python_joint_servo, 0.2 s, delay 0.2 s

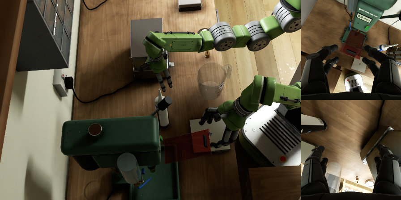R joints 21 61 40 13 118 151 -169, 646 -407 168, 1 1 -100, -7 -100 -1, 126, tips 18 -74 147, 18 74 147, -18 74 147, -18 -74 147. L joints -11 104 10 25 136 135 -138, 733 40 475, 50 -20 -84, -24 -97 9, 65, tips 18 41 147, 18 -40 147, -18 -40 147, -18 40 147. Torso joints 692. Camera 1096 361 1627, -21 -42 -88, -80 59 -9
right.servo_j([0.360, 1.058, 0.706, 0.233, 2.058, 2.639, -2.955])
right.gripper.move(0.126)
right.move_thumb(0.018, -0.074, 0.147)
right.move_index(0.018, 0.074, 0.147)
right.move_middle(-0.018, 0.074, 0.147)
right.move_ring(-0.018, -0.074, 0.147)
left.servo_j([-0.200, 1.807, 0.175, 0.439, 2.369, 2.350, -2.410])
left.gripper.move(0.065)
left.move_thumb(0.018, 0.041, 0.147)
left.move_index(0.018, -0.040, 0.147)
left.move_middle(-0.018, -0.040, 0.147)
left.move_ring(-0.018, 0.040, 0.147)
torso.move(0.692)

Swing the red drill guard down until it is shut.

right.servo_j([0.359, 1.057, 0.709, 0.232, 2.056, 2.641, -2.956])
left.servo_j([-0.251, 1.746, 0.125, 0.563, 2.438, 2.126, -2.321])
left.move_index(0.018, -0.041, 0.147)
left.move_middle(-0.018, -0.041, 0.147)
left.move_ring(-0.018, 0.041, 0.147)
